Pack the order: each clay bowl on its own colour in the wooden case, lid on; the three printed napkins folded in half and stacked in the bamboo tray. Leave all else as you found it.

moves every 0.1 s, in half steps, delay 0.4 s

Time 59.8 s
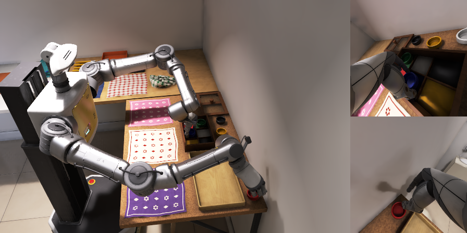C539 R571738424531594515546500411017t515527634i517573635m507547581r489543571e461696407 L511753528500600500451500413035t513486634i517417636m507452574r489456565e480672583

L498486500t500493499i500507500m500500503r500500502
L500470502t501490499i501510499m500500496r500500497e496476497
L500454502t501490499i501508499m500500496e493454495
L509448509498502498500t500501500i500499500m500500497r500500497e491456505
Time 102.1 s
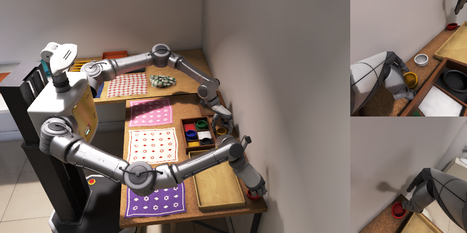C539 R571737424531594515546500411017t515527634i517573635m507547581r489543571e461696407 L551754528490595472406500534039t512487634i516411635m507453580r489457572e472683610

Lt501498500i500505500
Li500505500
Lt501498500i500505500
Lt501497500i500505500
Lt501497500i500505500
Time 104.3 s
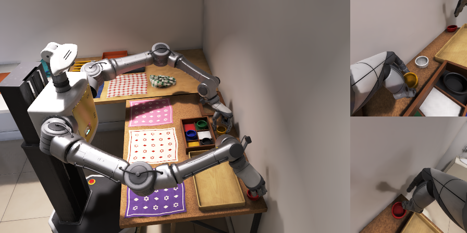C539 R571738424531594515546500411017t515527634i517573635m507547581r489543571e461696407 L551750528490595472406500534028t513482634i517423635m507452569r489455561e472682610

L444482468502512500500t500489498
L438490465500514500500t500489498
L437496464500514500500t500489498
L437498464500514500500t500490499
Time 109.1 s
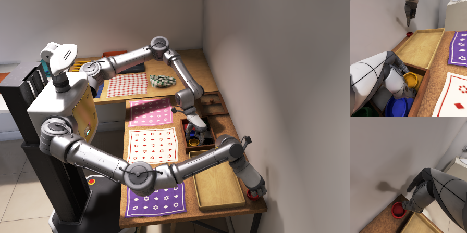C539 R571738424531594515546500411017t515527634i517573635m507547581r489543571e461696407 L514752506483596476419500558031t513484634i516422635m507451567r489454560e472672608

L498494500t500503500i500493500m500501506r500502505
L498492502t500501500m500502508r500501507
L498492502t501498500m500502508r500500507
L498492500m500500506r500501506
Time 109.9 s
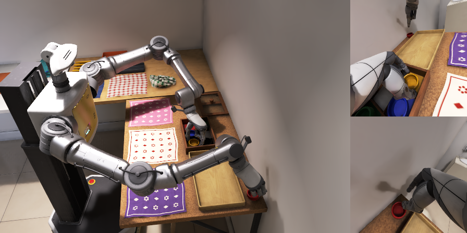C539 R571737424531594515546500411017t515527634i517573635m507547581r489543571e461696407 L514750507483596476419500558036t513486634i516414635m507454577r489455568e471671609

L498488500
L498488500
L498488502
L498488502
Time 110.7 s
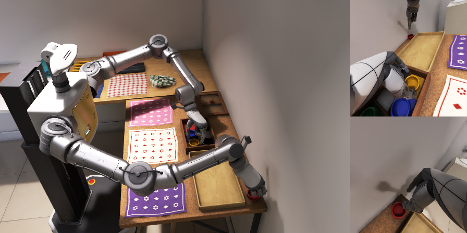C539 R571738424531594515546500411017t515527634i517573635m507547581r489543571e461696407 L514747507483596476419500558036t513485634i516414635m507453580r489456571e471670609

hold
Ri500501500
Rt499496500i499504500 L498490502
R498500502t499493500i500508500 L498478502
R497500506500500502500t498490500i499510500 L497458504e496484501
R497502508497500504500t498489500i500511500 L501444510502500500500e491474509
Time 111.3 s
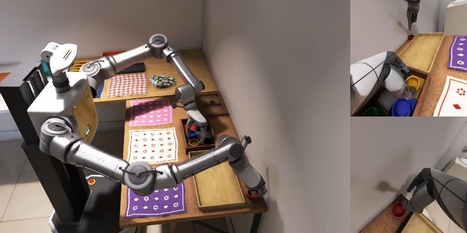C539 R571738424531594515546500411017t515527634i517574635m507547581r489543571e461696407 L514746507483596476419500558036t513485634i516414635m507453580r489456571e470669610

R497502510t499491500i500508500 L507448533504492501500
R497502510497500504500 L516462557506484499500
R497502510i500502500 L519480574508478499500
R499502510497500504500 L523490580508476499500
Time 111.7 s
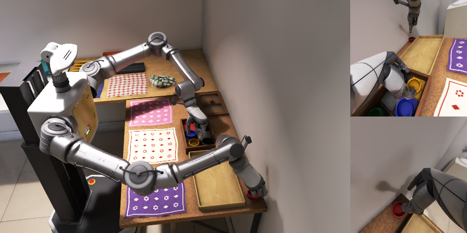C539 R571738425530594515546500411030t513519634i516583636m507547581r489543571e461696408 L514739508483596476419500558036t513485634i516414635m507453580r489456571e469667610

R499504508497500504500 L525496580508476497500
R499504510499500504500 L525496580510476497500e476480525
R497504510499500504500 L523496580510476497500e479480519
R497502508497500504500 L523496580510476497500e479486521
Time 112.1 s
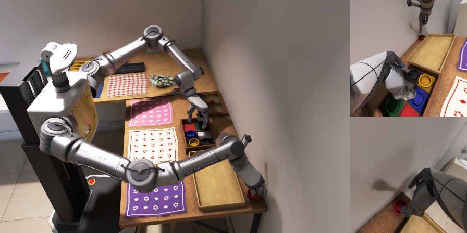C539 R571739427527595514546500411040t512512634i516589636m507547581r489543571e462696410 L518733521486597479412498547036t513485634i516414635m507453580r489456571e464660616

R497504508 L523496580510476497500e481490517
R497506508498500502500 L523496580510476497500e484492516
R497508506499500504500 L525494578510476497500e486494514
R497508504 L525494578510476497500e488494510
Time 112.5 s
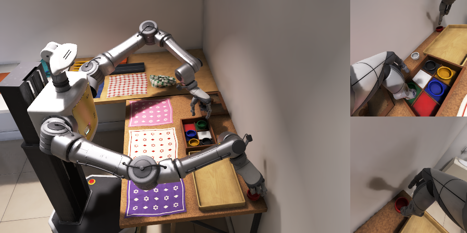C539 R571740429524596512546500411040t512512634i516589636m507547581r489543571e464695413 L524732539492598483405497530036t513485634i516414635m507453580r489456571e458655623

R497508504e506494513 L525496580510476499500e489494508
R498508502e506490511 L523496580510476499500
R498506500498500500500 L523496578510476497500
R498508500 L525496578510476497500
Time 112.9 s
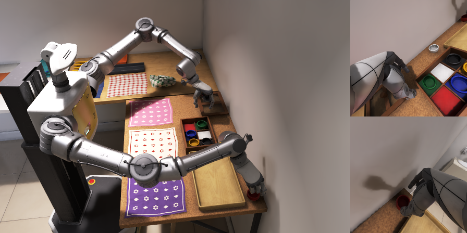C539 R571742430522597511546500411040t512512634i516589636m507547581r489543571e465695415 L530732557496599489401497512036t513485634i516414635m507453580r489456571e453653628

R496510499 L527498579510478497500
R496510497 L527500575508482497500
R496508497 L529504567507488497500
R496506499 L528508557
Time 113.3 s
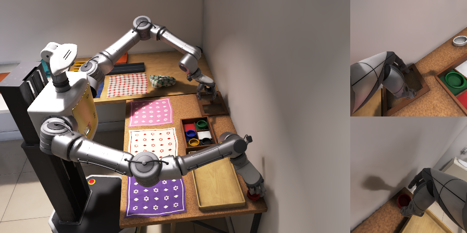C539 R571744431522597511546499411040t512512634i516589636m507547581r489543571e465694416 L535731574498600495400497494036t513485634i516414635m507453580r489456571e449652631

L522508540
R498500500 L513504522
L505500507
hold
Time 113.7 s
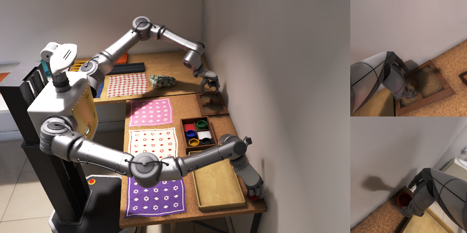C539 R571747431522597510546499411040t512512634i516589636m507547581r489543571e465696416 L541732591499600500402499482036t513485634i516414635m507453580r489456571e448653633

L496496497500500500500
hold
hold
hold
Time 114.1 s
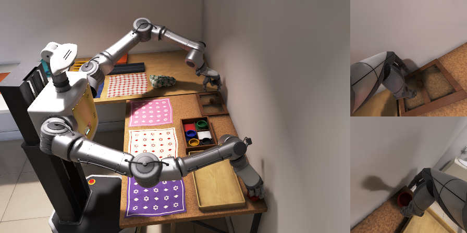C539 R571747431522597510546499411040t512512634i516589636m507547581r489543571e465696416 L544734595499600500402499482036t513485634i516414635m507453580r489456571e448655634

L498498498
L499498496
hold
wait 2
R496500499
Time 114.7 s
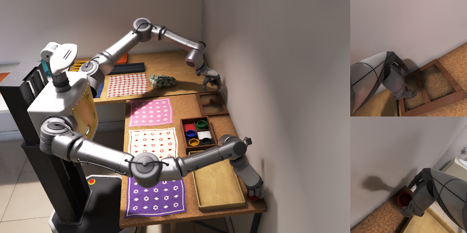C539 R571747431522597511546499411040t512512634i516589636m507547581r489543571e465696416 L544734595499600500402499482036t513485634i516414635m507453580r489456571e448655634

R496502497
R498504498
R498506498
R496510497
R496510497
R498510498
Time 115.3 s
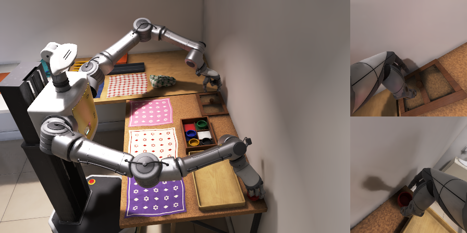C539 R571748431522597511546499411040t512512634i516589636m507547581r489543571e465696416 L544734595499600500402499482036t513485634i516414635m507453580r489456571e448655634

R498510500
R496510499
R496510499
R496510499
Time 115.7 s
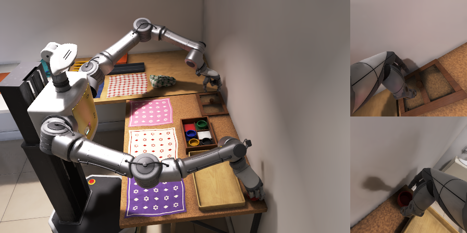C539 R571750430522597511546499411040t512512634i516589636m507547581r489543571e465697416 L544734595499600500402499482036t513485634i516414635m507453580r489456571e448655634

R496508499
R498506498
R498504498
hold
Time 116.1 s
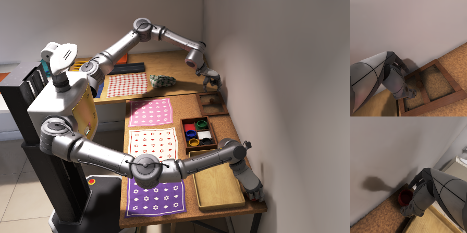C539 R571753430522597511546499411040t512512634i516589636m507547581r489543571e465698417 L544734595499600500402499482036t513485634i516414635m507453580r489456571e448655634

hold
hold
Rt501504500i500496500
Ri500495500
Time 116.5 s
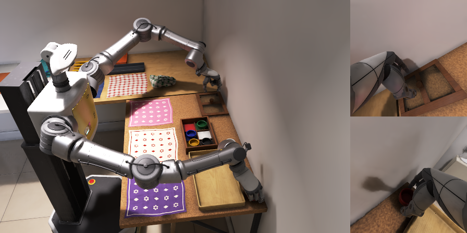C539 R571755430522597511546499411040t512512634i516589636m507547581r489543571e465699417 L544734595499600500402499482036t513485634i516414635m507453580r489456571e448655634

Ri500495500
Rt500502500i500495500
Ri500495500
Rt500502500i500495500
Rt501503500i500494500
Rt501504500i500494500
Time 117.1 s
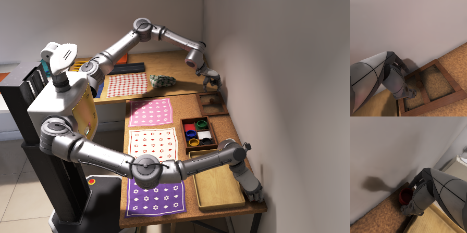C539 R571755430522597511546499411035t513515634i516585636m507547581r489543571e465699417 L544734595499600500402499482036t513485634i516414635m507453580r489456571e448655634

Rt500501500i500497499
Rt500506500i500494499m500500498r500500499
Rt500510499i501490498m500500496r500500497
Rt500511499i501491498r500500497
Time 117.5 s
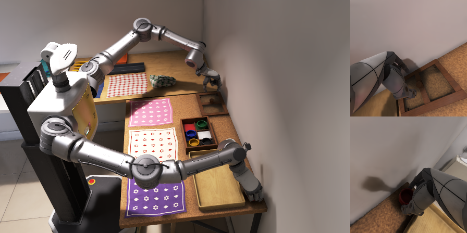C539 R571755430522597511546499411030t513517634i516580636m507547581r489543571e465699417 L544734595499600500402499482036t513485634i516414635m507453580r489456571e448655634

Rt501512498i501489498m500500497r500500497
Rt501512498m500500497r500500497
Rt501512498m500500497r500500497
Rt500511499m500500497r500500497
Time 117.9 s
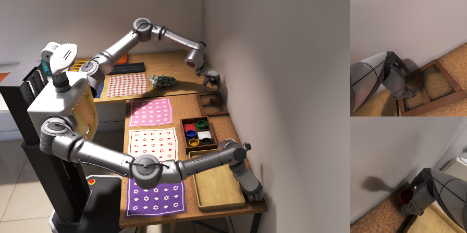C539 R571755430522597511546499411029t513517634i516578635m507547578r489543570e465699417 L544734595499600500402499482036t513485634i516414635m507453580r489456571e448655634

Rt500510499m500500497r500501497
R496490499t500511499m500500497r500501497
R496482499t500511499m500500497
R494462499t500511499m500500497r500501498
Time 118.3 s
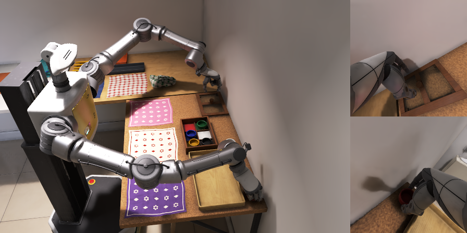C539 R571755430522597511546499411028t513518634i516578635m507547574r489544566e465699417 L544734595499600500402499482036t513485634i516414635m507453580r489456571e448655634

R494442499t500511498m500501498
R484434510502492500500t500511498m500501498r500501499
R472436524502482500500t500511498m500501499r500501499
R464454539500474500500t500511499e485500467
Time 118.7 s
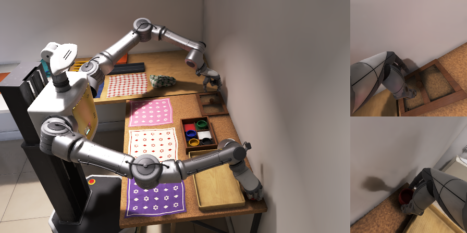C539 R571753430522597510546499411028t513518634i516577635m507547570r489544562e465698417 L544734595499600500402499482036t513485634i516414635m507453580r489456571e448655634

R458474550500468502500t500511499e482512469
R456488554502466502500t500511499e484510471
R453490556502464500500t500511499
R453488556502464500500t500511498
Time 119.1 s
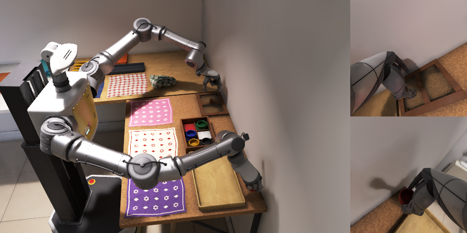C539 R568740433521597512551500414029t513518634i516577635m507548568r489546561e463693411 L544734595499600500402499482036t513485634i516414635m507453580r489456571e448655634

R454488554502464502500t500511498
R455490556502464502500t500511498
R455490556502464500500t500511499
R457490560502464500500t500511499
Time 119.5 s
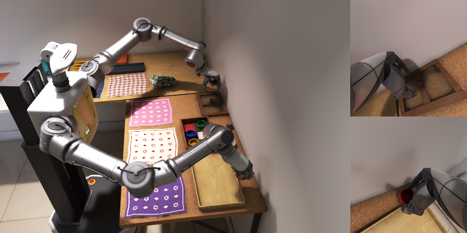C539 R559736445518597517571499429029t513518634i516577635m507548568r489546560e459694403 L544734595499600500402499482036t513485634i516414635m507453580r489456571e448655634

R458492563500464502500t500511499
R460496569500464502500t500511499
R462500577502464500500t500511499e508520515
R464502580502464500500t500511498
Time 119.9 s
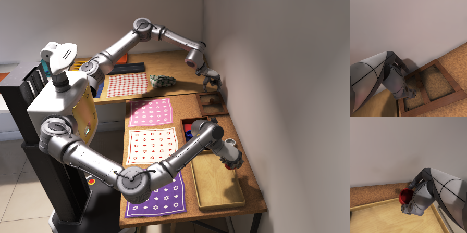C539 R549734457512597521587500450029t513518634i516577635m507548568r489546560e456695399 L544734595499600500402499482036t513485634i516414635m507453580r489456571e448655634

R464502580502464500500t500511498
R464500580502464500500t499511498
R464502580502466500500t499511499
R464502580502466500500t499511499
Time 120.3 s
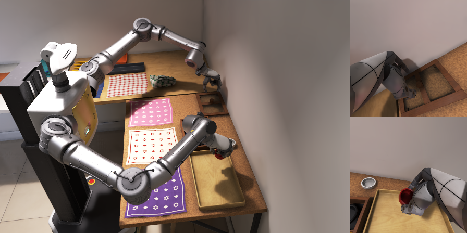C539 R540734472506597523597500475029t513518634i516577635m507548568r489546560e457697399 L544734595499600500402499482036t513485634i516414635m507453580r489456571e448655634

R464502578500464500500t499511499
R464500578500464500500t499512498
R464500580502466500500t499512498e518520545
R464502580502466500500t499511498
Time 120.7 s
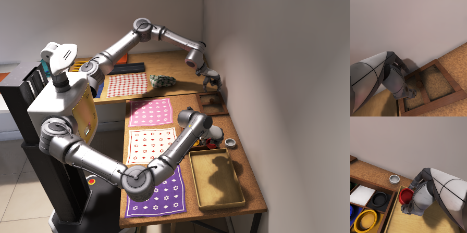C539 R533735490500597524600500501029t513518634i516577635m507548568r489546560e459699404 L544734595499600500402499482036t513485634i516414635m507453580r489456571e448655634

R464502580502464500500t499511499
R464502580500464500500t499511499
R466500578500466500500t499511499
R464500578502466500500t499511498
